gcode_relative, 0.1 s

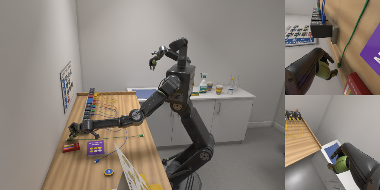R 372 -375 330, 4 4 -100, 86 -51 2, 7, tips 15 31 125, 15 63 125, 7 44 74, -10 40 66, -21 39 59. L 617 564 32, 66 37 -66, -51 86 -3, 13, tips 15 -27 124, 15 -67 125, 7 -43 74, -10 -40 66, -21 -39 60. Base. Camera -242 1488 781, 33 -88 -35, -93 -36 3

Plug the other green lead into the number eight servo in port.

T1 G91 G1 X0.0 Y0.0 Z0.0 A0.0 B0.0 C0.0 S6.7
T2 G91 G1 X0.2 Y0.8 Z-4.3 A0.0 B0.0 C0.0 S13.4
